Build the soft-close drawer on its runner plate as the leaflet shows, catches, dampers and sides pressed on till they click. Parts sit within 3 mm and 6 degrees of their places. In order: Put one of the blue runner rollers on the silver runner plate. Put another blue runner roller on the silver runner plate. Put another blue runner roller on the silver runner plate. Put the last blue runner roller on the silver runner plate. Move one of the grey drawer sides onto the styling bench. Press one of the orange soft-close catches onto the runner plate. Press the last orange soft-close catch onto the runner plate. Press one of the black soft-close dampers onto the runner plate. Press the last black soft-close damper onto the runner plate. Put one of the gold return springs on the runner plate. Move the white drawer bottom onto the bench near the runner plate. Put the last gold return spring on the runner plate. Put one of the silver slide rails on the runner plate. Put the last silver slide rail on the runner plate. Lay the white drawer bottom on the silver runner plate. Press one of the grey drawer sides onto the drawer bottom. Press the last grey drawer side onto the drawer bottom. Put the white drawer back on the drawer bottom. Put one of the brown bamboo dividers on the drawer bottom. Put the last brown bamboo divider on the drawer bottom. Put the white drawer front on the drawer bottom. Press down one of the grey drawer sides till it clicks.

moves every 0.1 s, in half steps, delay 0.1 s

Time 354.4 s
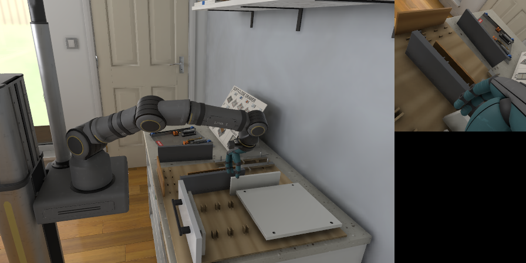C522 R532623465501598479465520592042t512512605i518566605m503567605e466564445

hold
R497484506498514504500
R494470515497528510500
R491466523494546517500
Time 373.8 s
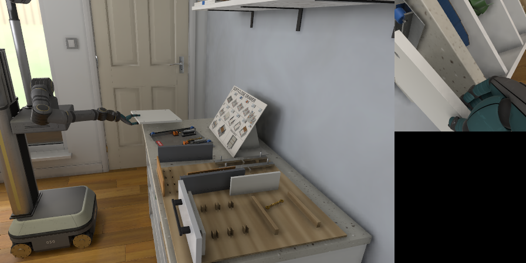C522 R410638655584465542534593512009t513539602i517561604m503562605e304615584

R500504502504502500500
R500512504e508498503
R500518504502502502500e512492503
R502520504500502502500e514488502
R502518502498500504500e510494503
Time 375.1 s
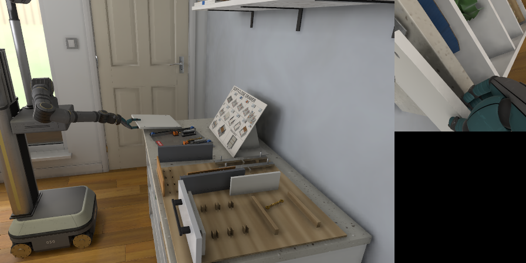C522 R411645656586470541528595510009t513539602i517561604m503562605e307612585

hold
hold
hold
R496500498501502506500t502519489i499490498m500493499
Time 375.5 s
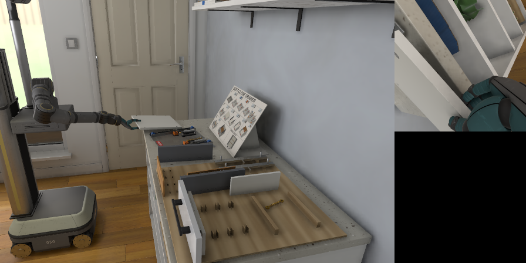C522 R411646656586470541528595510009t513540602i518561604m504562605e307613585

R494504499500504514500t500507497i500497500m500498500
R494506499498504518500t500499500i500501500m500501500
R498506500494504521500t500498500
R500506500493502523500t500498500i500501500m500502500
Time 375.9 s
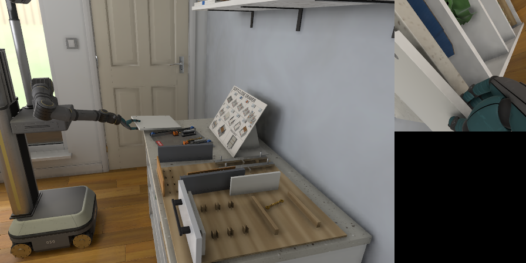C522 R410647656589477540521597509012t513539602i518563605m503563605e309609585

R502506502491500523500t500497500i500501500m500502500e537426510
R504508502489500523500t500491501i500505500m500505500
R506508501489500523500t500483502i500506501m500505500
R506510503489500523500t499482502i499506501m500505500
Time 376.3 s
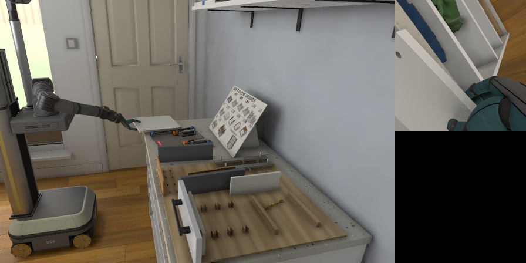C522 R410649656591490540509599504022t513534603i518568605m504569605e314598586

R506512503489500523500t499486501i499504500
R504514502491500523500
R502514500492500519500t500496501i500499500m500498500
R487510493494502515500t500498500i500496500m500496499
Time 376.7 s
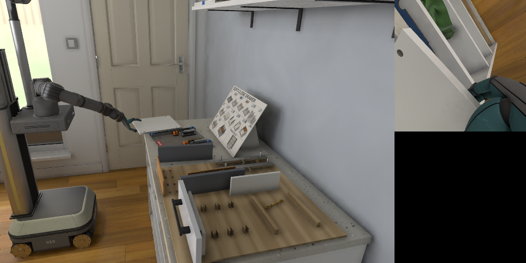C522 R411652656591503541497600499042t512518604i517573605m503572605e320587590

R470506485i500495500m500495499
R449502478t500499500i500494500m500495500
R436496471i500495500m500495500
R436480471500500500500i500495500m500495500
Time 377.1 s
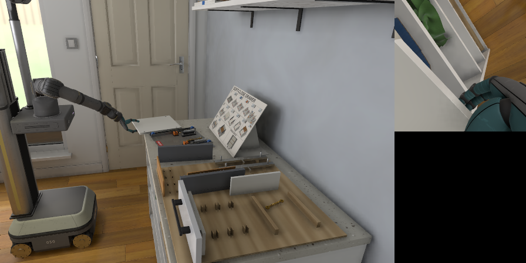C522 R406653654591509540492600497039t512516604i518568605m504567605e320582591

R441462474i500495500m500496500
R453452479i500497500
R464452484
R479466490
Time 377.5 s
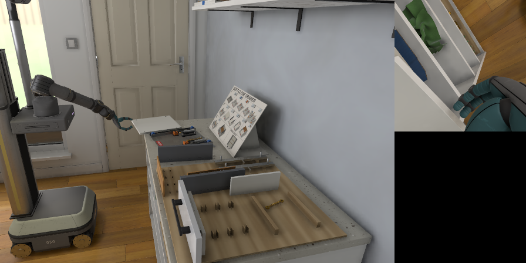C522 R398648650591508540492600497035t512516605i517563605m504563605e312578586

R489480495
hold
hold
hold
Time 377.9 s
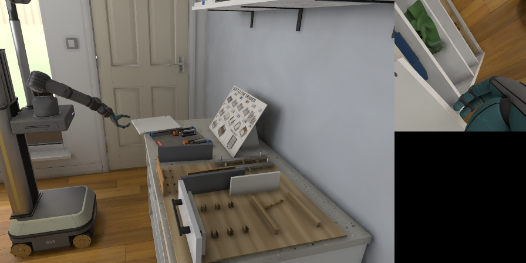C522 R395644649591508540492600497034t512516605i517563605m504562605e308573586

hold
R502486516494488499500
R502474534488474497500
R500472556479456494500
R496480569473444493500
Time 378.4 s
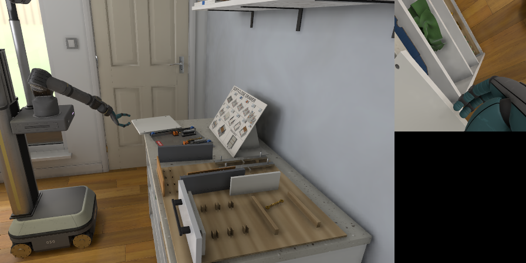C522 R395642652588509546494600493034t512516605i517563605m504562605e309570587

R492490575467434492500
R486500574465430492500
R484504570463428492500
R481506563461426494500
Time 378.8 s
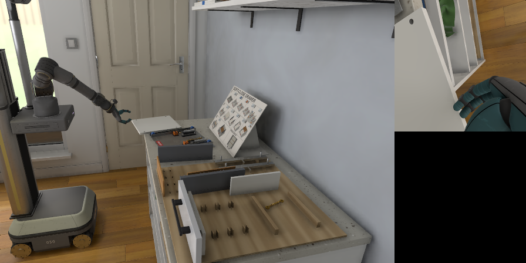C522 R393641664569516571503597475034t512516605i517563605m504562605e314559597

R482506554459426495500
R483504544457428495500
R484502536455430493500
R487500528453430493500
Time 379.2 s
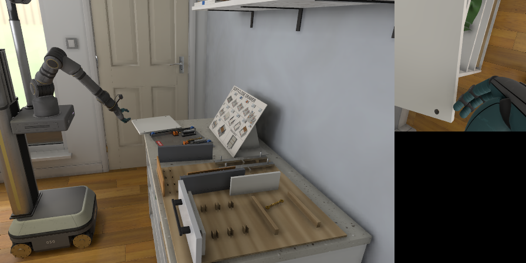C522 R389643673538532587519589459034t512516605i517563605m504562605e319549613

R490494519451432493500
R495488511447434494500
R502482504445436492500
R510474499443438490500
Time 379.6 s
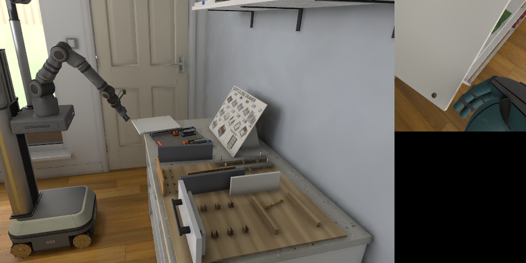C522 R387643676507554584540576448034t512516605i517563605m504562605e320543630

R517466494442442488500
R523454491440444487500
R529442491438448485500
R537428490435450481500
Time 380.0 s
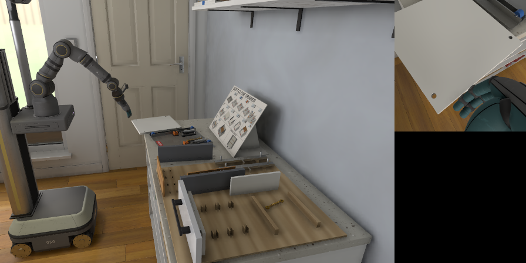C522 R389639675488577563561556444034t512516605i517563605m504562605e318540642

R543414491433454477500
R547402493433458475500
R546398495437466473500
R542400497443472472500
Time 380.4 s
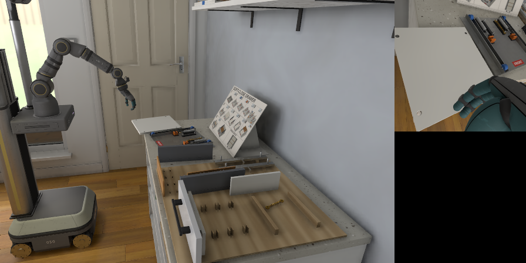C522 R395626672486595529580528447034t512516605i517563605m504562605e313538650

R532422500453480473500
R524446501463486476500
R516470500476492485500
hold
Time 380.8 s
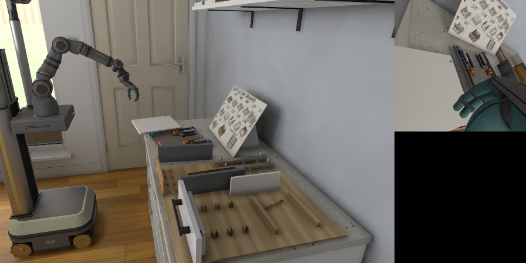C522 R400615671498600503588504452034t512516605i517563605m504562605e310536654

hold
hold
R500500500
hold
hold
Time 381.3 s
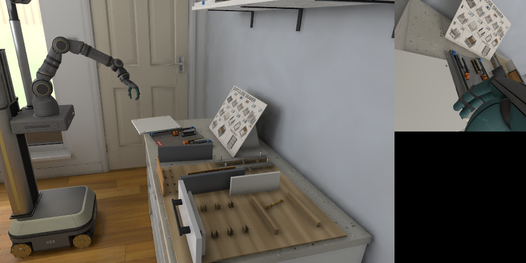C522 R401614671500600500588500453034t512516605i517563605m504562605e309536655

hold
R500500498
R500502498
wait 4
Ri500501500
Rt500494501i499508502m500493497
Rt500485501i497517501m500481483
Rt501478500i496520500m501475467
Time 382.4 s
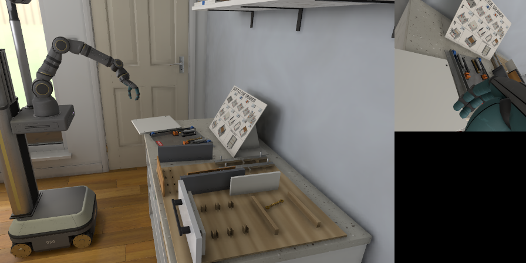C522 R401614671500600500588500453035t512515605i517565606m504561605e309536655

Rt500479498i496519497m502482462
Rt501486497m501493475
hold
Rm500500496
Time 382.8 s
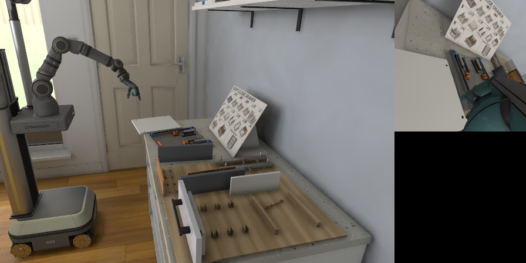C522 R401614671500600500588500453057t512492604i513587604m505537566e309536655

hold
B500499500
B502496500
B504491500
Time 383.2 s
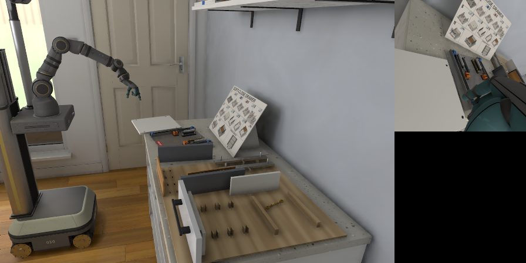C522 R401614671500600500588500453061t513490603i513589604m505537563e309536655

B507485500
B509480500
B512475500
B514470500
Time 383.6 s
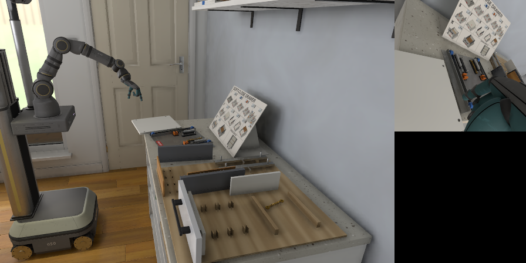C522 R405614667500600500588500453061t513490603i513589604m505537563e313536650

B516465500
B517461500
B519456500
B521452500
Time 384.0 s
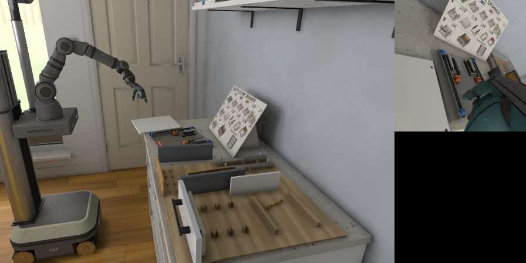C522 R414614655500600500588500453061t513490603i513589604m505537563e323536638

B523449500
B525446501
B527442501
B528439500
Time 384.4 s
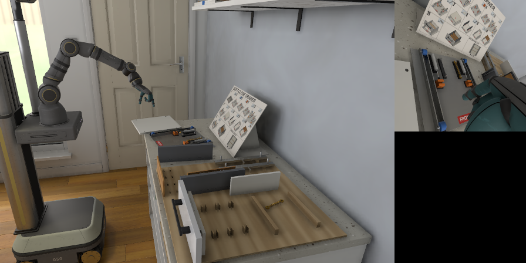C522 R429614637500600500588500453061t513490603i513589604m505537563e337536621

B528436500
B529434500
B530433500
B531431500
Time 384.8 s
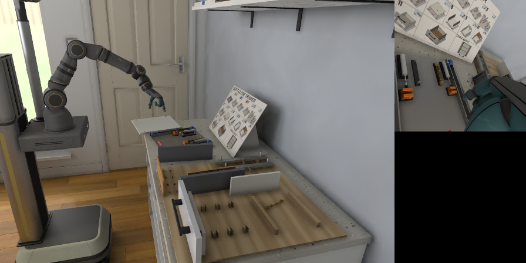C522 R447614614500600500588500453061t513490603i513589604m505537563e355536598

B532430500
B532429500
B532430500
B532430501
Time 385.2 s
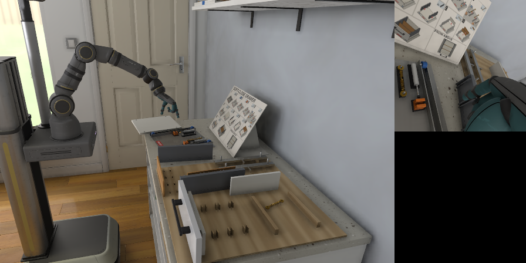C522 R467614589500600500588500453061t513490603i513589604m505537563e375536573

B532430501
B531430500
B531432500
B530434500
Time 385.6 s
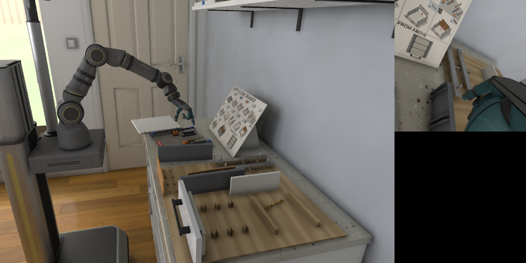C522 R487614565500600500588500453061t513490603i513589604m505537563e395536548

B529436500
B527438500
R500498498 B526441500
B525444500
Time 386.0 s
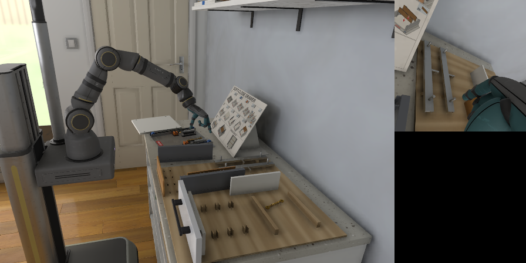C522 R506614541500600500588500453061t513490603i513589604m505537563e414536525

B524448500
B522451501
B521455501
B519459500
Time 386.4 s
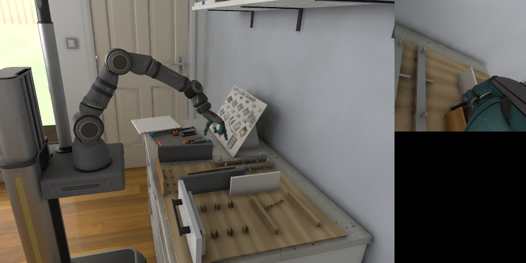C522 R521614523500600500588500453061t513490603i513589604m505537563e429536506

B516464500
B514469500
B512474500
B510478500
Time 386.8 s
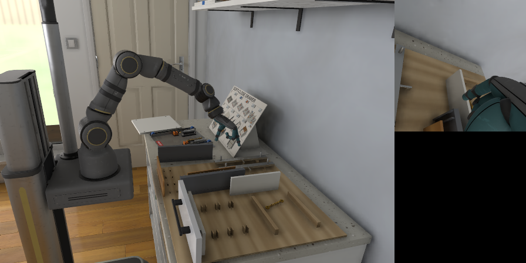C522 R532614509500600500588500453061t513490603i513589604m505537563e440536493

B507483500
B505489500
B503494500
hold
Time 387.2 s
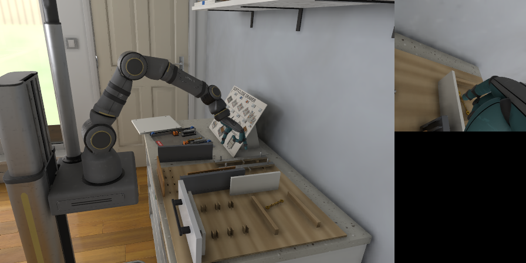C522 R537614503500600500588500453061t513490603i513589604m505537563e445536487

hold
hold
hold
hold
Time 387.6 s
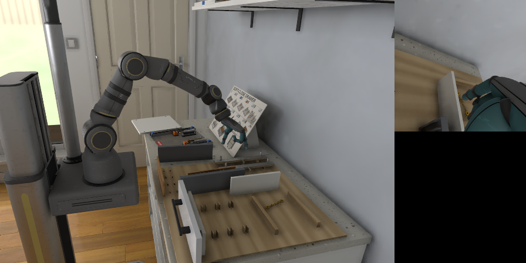C522 R537614503500600500588500453061t513490603i513589604m505537563e445536486

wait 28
R519500476500504500500t500507501i500497501
R539500451500510500500t500511498i500492501
R565500418500520500500t500515493i500489497
R585500396500528500500t500515487i500489492
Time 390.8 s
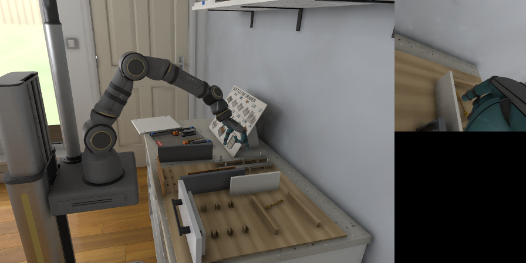C522 R539614500500600500588500452054t513495604i513586605m505537563e447537486

R597500380500536500500t500512489i500488487
R604504372500542500500t500511493i500490490
R606518367500546498500t500509497i501490494
R600542372500546498500t501511499i501490498
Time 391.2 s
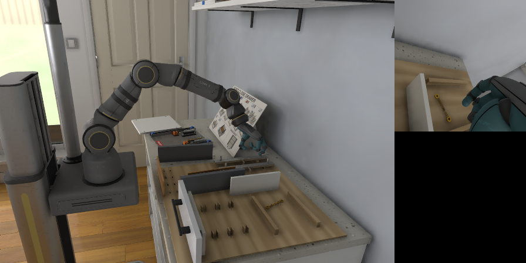C522 R553614484499600500578501438030t513511592i513570594m505537563e457544484

R586578392500542498500t501511499i501490499
R567608416500536498500t501508500i501488500
R544626445500524498500i501495500
R525628469500514498500t501503500i501495500
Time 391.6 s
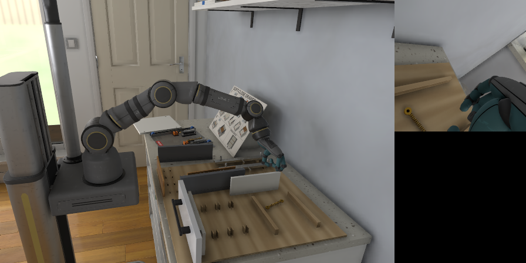C522 R567623466499600500562501421012t514523590i514558592m505537562e472561481

R510612485t500498500
R504590496t499500498i501492497m500500498
R500560498t500499500i500498500m500499500
Rt500501499i500497499
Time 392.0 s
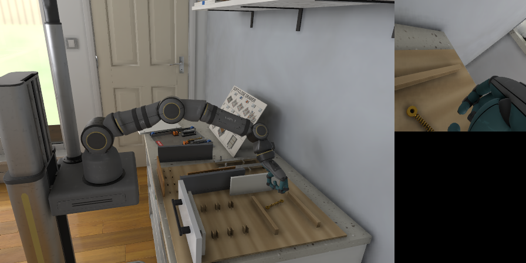C522 R570641462499600500557501418008t515524590i515553591m505537562e478573480

Rt501508497i501494497m500500499
Rt500501500i500501500m500500501
Rt500500501i499503501
Rt500498502m500500501
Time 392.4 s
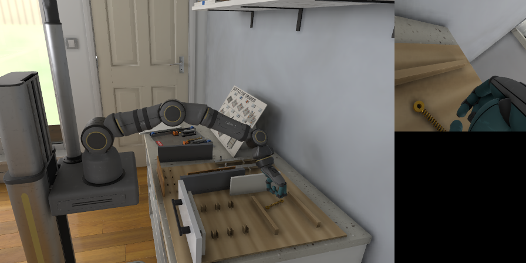C522 R570645462500600500557500418001t515529588i516547589m505536561e478574481

hold
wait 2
R502498500
hold
hold
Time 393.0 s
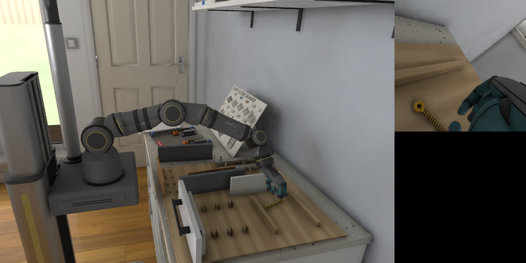C522 R570645462500600500557500418005t515527590i515552591m505536562e478574481

R500498500
hold
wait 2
R502516500
R502532500
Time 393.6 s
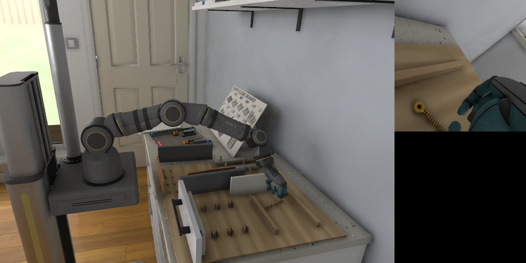C522 R570645462500600500557500418005t515527590i515552591m505536562e478575481

R502544500500502500500
R502548500
R502544500
R500536500
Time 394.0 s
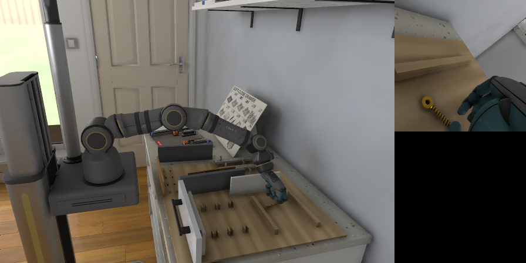C522 R571652462500600500556500417005t515527590i515552591m505536562e479578481

R500524500
hold
hold
hold
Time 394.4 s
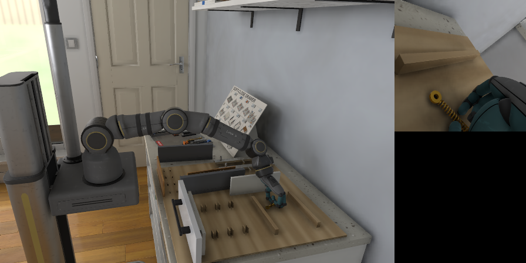C522 R571655462500600500556500417005t515527590i515552591m505536562e480582481

hold
Rt500504500i500498500
Rt500506500i501495500
hold
Ri501495500
Rt500499499i500499499
